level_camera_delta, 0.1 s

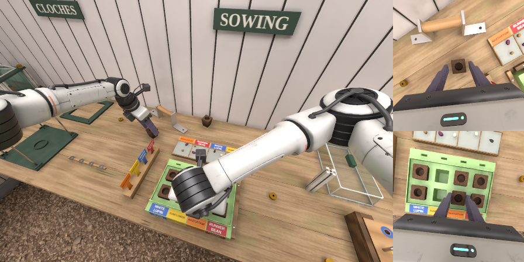R 15 505 179, 8 96 27, 96 0 -28, 43. L -214 512 509, 18 96 21, 77 0 -64, 64. Base. Head 0 46. Camera 562, 0 72 69, 100 0 0

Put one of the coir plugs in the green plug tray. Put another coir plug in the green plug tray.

R501503500500500500495 L499501499500500500500 B500500500
